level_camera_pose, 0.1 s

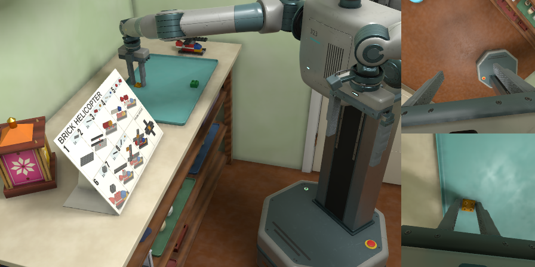R -320 938 1659, 0 100 0, 92 0 -40, 42. L 332 651 808, 0 100 0, -51 0 86, 128. Base. Camera 1757, -3 60 80, 100 5 0
R420734665500600500592500460042 L583663452500600500449500586128 B500500500

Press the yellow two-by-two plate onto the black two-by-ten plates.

R420734665500600500592500460007
